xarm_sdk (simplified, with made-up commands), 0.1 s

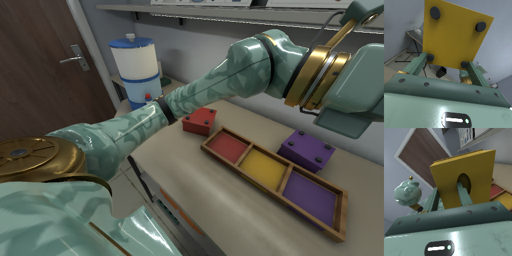R 368 -159 397, 5 100 4, 87 -3 -50, 42. L 382 -83 346, -2 -100 0, -86 2 50, 95. Base. Head 42 43. Camera 173 55 415, 54 49 -68, 67 -74 0
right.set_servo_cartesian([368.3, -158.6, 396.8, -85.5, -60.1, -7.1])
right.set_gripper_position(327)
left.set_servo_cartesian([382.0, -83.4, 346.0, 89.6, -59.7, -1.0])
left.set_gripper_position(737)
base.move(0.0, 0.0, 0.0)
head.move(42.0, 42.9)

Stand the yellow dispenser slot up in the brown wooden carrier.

right.set_servo_cartesian([368.3, -158.8, 397.0, -85.2, -60.2, -7.2])
right.set_gripper_position(266)
left.set_servo_cartesian([382.3, -83.6, 346.4, 89.6, -59.7, -1.0])
left.set_gripper_position(850)
head.move(41.9, 42.9)
